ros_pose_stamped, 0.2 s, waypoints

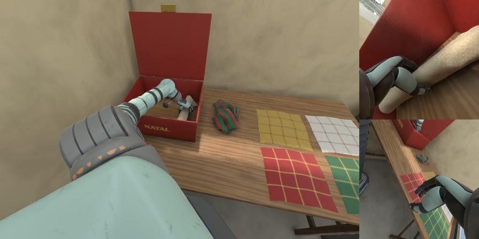R 424 -246 1010, 1 0 -100, 36 93 0, 27, tips 12 20 105, 18 59 105, 3 59 105. L 407 527 840, 0 0 -100, -74 67 0, 27, tips 13 -16 104, 18 -55 106, 3 -57 105. Base. Head 54 49. Camera 55 65 1480, 36 54 -76, 81 -58 -3
right_pose: {position: {x: 0.4237, y: -0.2457, z: 1.0099}, orientation: {x: 0.185, y: 0.983, z: 0.000, w: 0.003}}
right_gripper: {position: 0.0266}
right_thumb: {thumb_x: 0.0122, thumb_y: 0.0197, thumb_z: 0.1047}
right_index: {index_x: 0.0178, index_y: 0.0587, index_z: 0.1054}
right_middle: {middle_x: 0.0034, middle_y: 0.0591, middle_z: 0.1049}
left_pose: {position: {x: 0.4066, y: 0.5265, z: 0.8405}, orientation: {x: -0.405, y: 0.914, z: -0.001, w: 0.001}}
left_gripper: {position: 0.0274}
left_thumb: {thumb_x: 0.0127, thumb_y: -0.0161, thumb_z: 0.1037}
left_index: {index_x: 0.0184, index_y: -0.0553, index_z: 0.1057}
left_middle: {middle_x: 0.0030, middle_y: -0.0570, middle_z: 0.1052}
base: {forward: 0.0000, left: 0.0000, turn_left: 0.000}
head: {pan: 0.950, tilt: 0.851}

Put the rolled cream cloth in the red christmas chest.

right_pose: {position: {x: 0.4235, y: -0.2457, z: 1.0099}, orientation: {x: 0.185, y: 0.983, z: 0.001, w: 0.003}}
right_gripper: {position: 0.0267}
right_thumb: {thumb_x: 0.0124, thumb_y: 0.0191, thumb_z: 0.1045}
right_index: {index_x: 0.0178, index_y: 0.0586, index_z: 0.1054}
right_middle: {middle_x: 0.0036, middle_y: 0.0593, middle_z: 0.1057}
left_pose: {position: {x: 0.4066, y: 0.5258, z: 0.8373}, orientation: {x: -0.405, y: 0.914, z: 0.000, w: 0.001}}
left_gripper: {position: 0.0124}
left_thumb: {thumb_x: 0.0130, thumb_y: -0.0248, thumb_z: 0.1028}
left_index: {index_x: 0.0174, index_y: -0.0470, index_z: 0.1034}
left_middle: {middle_x: 0.0032, middle_y: -0.0532, middle_z: 0.1039}
